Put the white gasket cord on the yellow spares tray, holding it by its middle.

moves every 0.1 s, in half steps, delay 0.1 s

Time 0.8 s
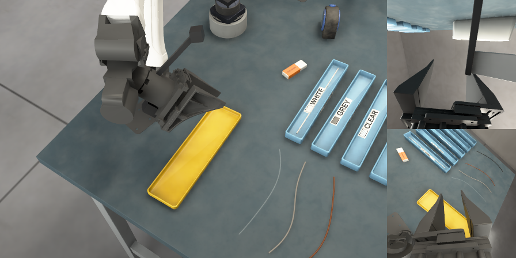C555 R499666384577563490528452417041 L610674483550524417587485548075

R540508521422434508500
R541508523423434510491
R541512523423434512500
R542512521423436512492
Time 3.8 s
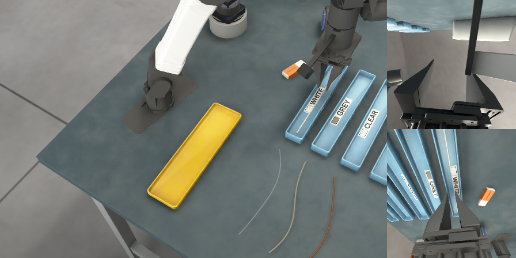C555 R552693409502600501417501556016 L610674483550524417587485547075

R491530506501502496500
R492530501503504493500
R496526499503504493500
R498524502
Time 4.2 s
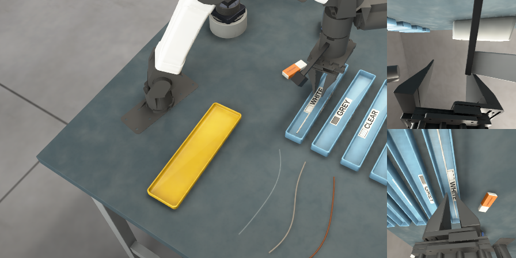C555 R550699410503600502418501558016 L610674483550524417587485547075

R500524500
R500520498500502498500
R498518500
hold
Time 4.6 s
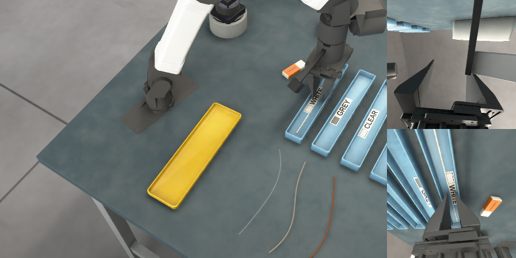C555 R550703410506600503419503558016 L610674483550524417587485547075

hold
R496512499500500502490
hold
hold
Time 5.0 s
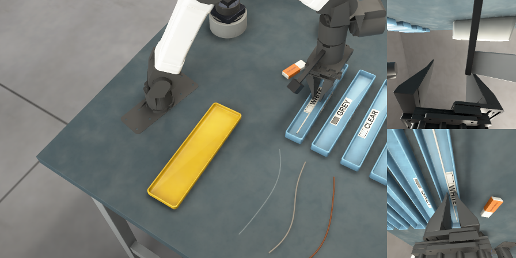C555 R550703410506600503419504558004 L610674483550524417587485548075

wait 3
R498502498
R498492498
R498476498499500496500
R498458500499500486500
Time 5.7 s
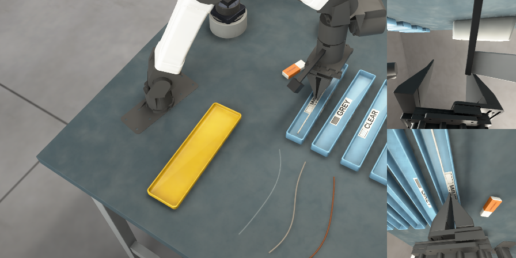C555 R550702410506600502419504558003 L610674483550524417587485548075

R500438498498502468500
R499430496496504454500
R498430498497510450500
R494432501501520451500
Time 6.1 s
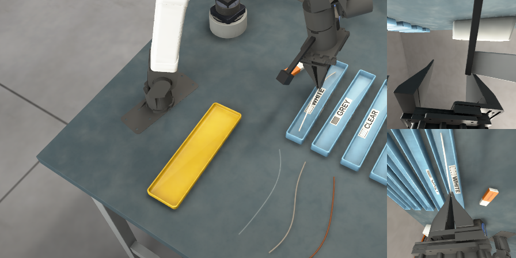C555 R550690410529596501423523560003 L610674483550524417587485548075

R487438498511534457500
R481444493518544464500
R474450492523548469500
R469452487525548471500
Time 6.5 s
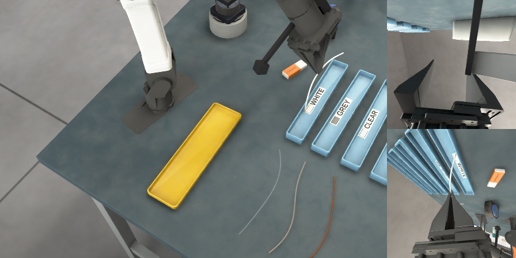C555 R547677409556583497452535581003 L610674483550524417587485548075

R462456480528550473500
R455462478530550474500
R451470476531550478500
R449476475531550482500
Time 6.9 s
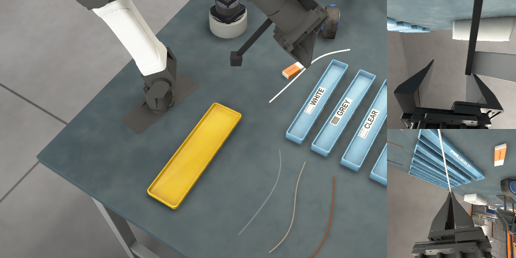C555 R540670405567574493484524596003 L610674483550524417587485548075

R444482471532552486500
R437490467535552490500
R435498469536552496500
R436502471536552500500
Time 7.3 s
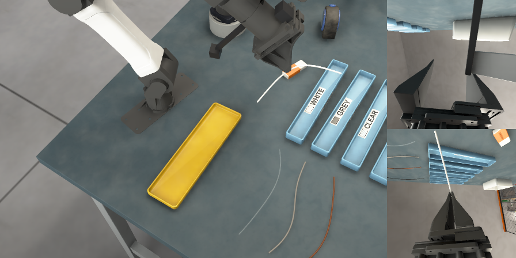C555 R529666399570570485520501598003 L610674483550524417587485548075

R440502472536552500500
R442502474535552500500
R443502476535552500500
R441502476536552500500
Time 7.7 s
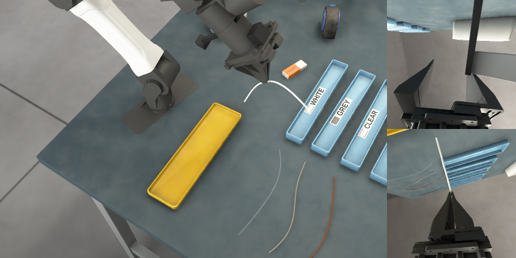C555 R517666393563574478553479582003 L610674483550524417587485548075

R440502474538552497500
R442500474538552495500
R446500473537550491500
R446502473537550491500
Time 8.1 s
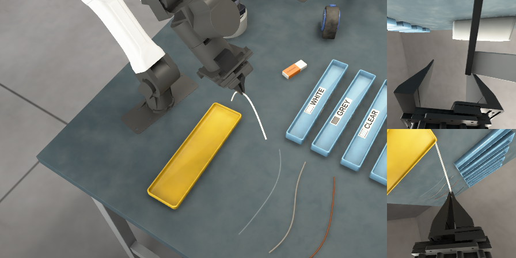C555 R506667388556579476577461551003 L610674483550524417587485548075

R444504473539550491500
R444508473541548491500
R444508473541548489500
R447506475540546487500
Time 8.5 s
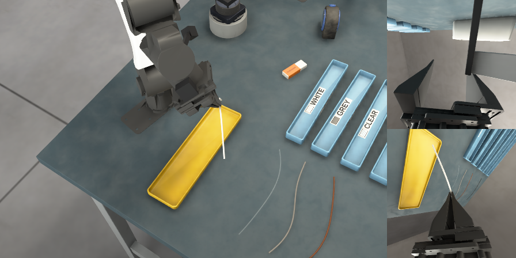C555 R495669382552582479585448510003 L610674483550524417587485548075

R449508475540546487500
R449510475538546487500
R453514476536544487500
R460516481532540488500
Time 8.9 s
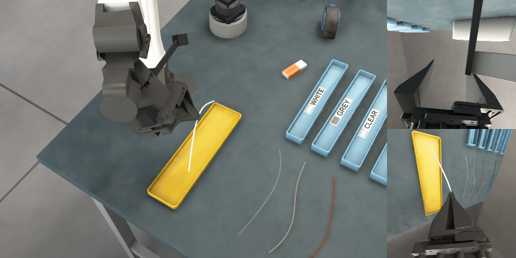C555 R483671376553583484575445464003 L610674483550524417587485548075

R464516482529536491500
R473514487523528492500
R482512491515520495500
R489508494509512496500
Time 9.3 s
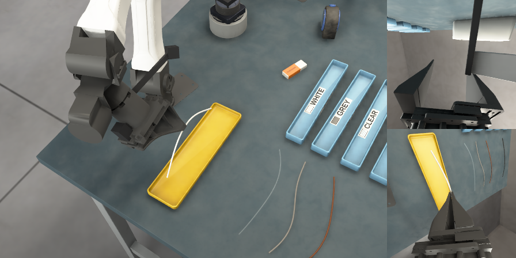C555 R478674373555583486563449441003 L610674483550524417587485548075

R493506497
R498504500504504499500
hold
R498500500
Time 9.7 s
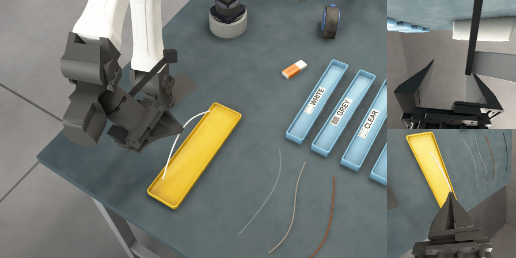C555 R477675372555583487561450438003 L610674483550524417587485548075

hold
hold
R500504500500500498500
R502510502499500496500
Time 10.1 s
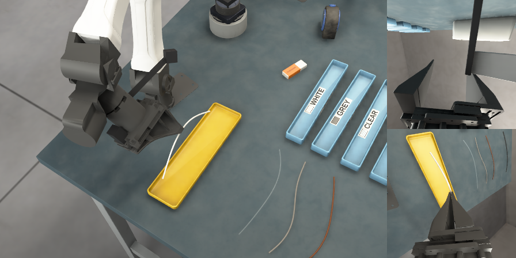C555 R477675372555583487561450438003 L610674483550524417587485548075

R506522501499500492500
R508536501498500486500
R511548504497500484500
R514558512498500486500
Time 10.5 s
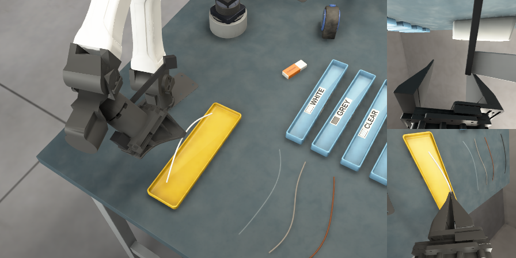C555 R478681373561578485556444439003 L610674483550524417587485548075

R518560519
R520560523499500496500
R516556520
R508550513
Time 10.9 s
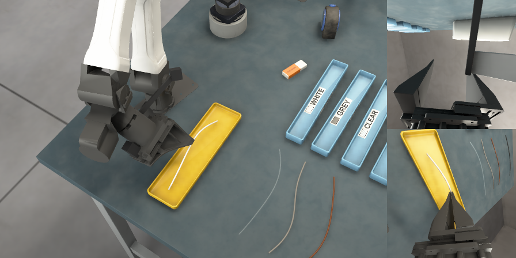C555 R481692376564576485555442439003 L610674483550524417587485547075

R503540508
R503528504
R503516504
hold
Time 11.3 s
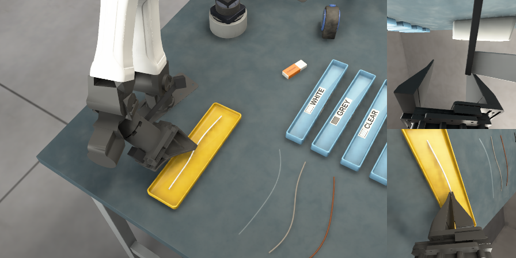C555 R482699377563576485554442439003 L610674483550524417587485547075

hold
R502500500500500498513
hold
hold
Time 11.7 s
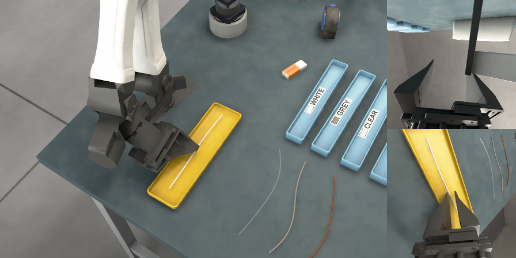C555 R482699377564575485554442439016 L610674483550524417587485548075

R498494500
R490482502
R482456501
R476428500
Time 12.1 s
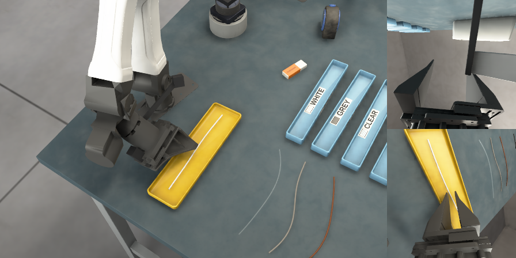C555 R481697378564575485554442439016 L610674483550524417587485548075

R478406502
R488394502
R498408502
R500436502
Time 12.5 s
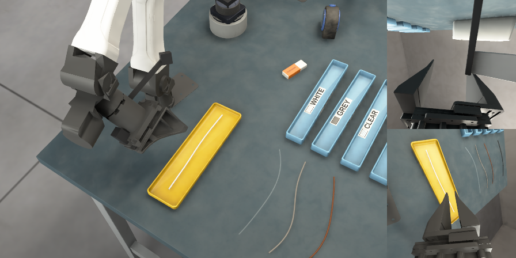C555 R478677378564575484554441440016 L610674483550524417587485547075

R499466504
hold
hold
R498498498
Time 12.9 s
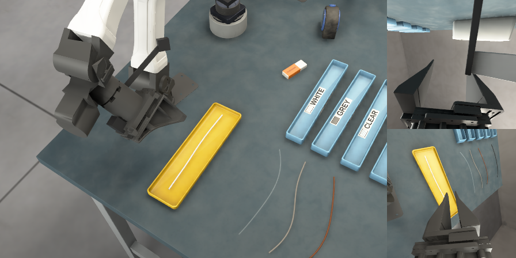C555 R478673378565575485554442439016 L610674483550524417587485548075

hold
hold
hold
hold
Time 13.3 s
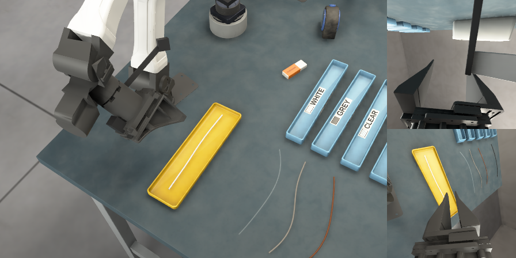C555 R478673378564575485554441439016 L610674483550524417587485548075

hold
hold
hold
hold
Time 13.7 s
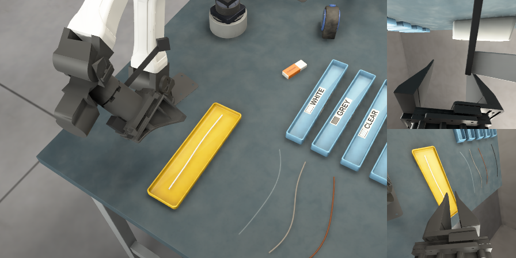C555 R478673378564575485554441439016 L610674483550524417587485548075

hold
